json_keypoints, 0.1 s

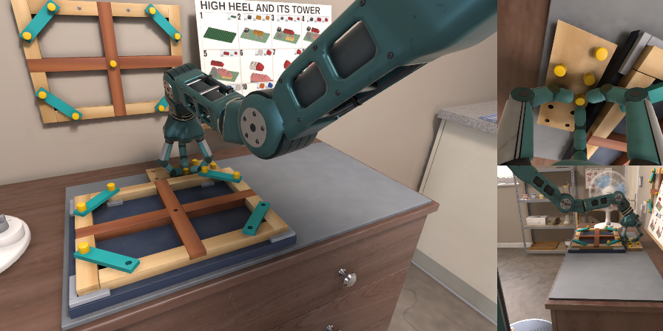R 637 -150 30, 0 0 -100, -82 57 0, 24, tips 0 -20 136, 17 10 136, -18 10 136. Base. Camera 102 296 386, 55 -71 -44, -78 -62 3
{"arm": {"points": [636.8, -150.3, 150.0, 654.6, -162.5, 29.9, 618.6, -137.7, 30.0], "thumb": [0.0, -20.2, 135.9], "index": [17.2, 9.9, 136.4], "middle": [-17.7, 10.2, 136.1]}, "base": [0.0, 0.0, 0.000]}

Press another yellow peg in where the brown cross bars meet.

{"arm": {"points": [637.0, -150.3, 149.1, 654.9, -162.5, 29.1, 619.0, -137.7, 29.1], "index": [17.0, 9.5, 136.0], "middle": [-17.7, 10.4, 136.1]}}
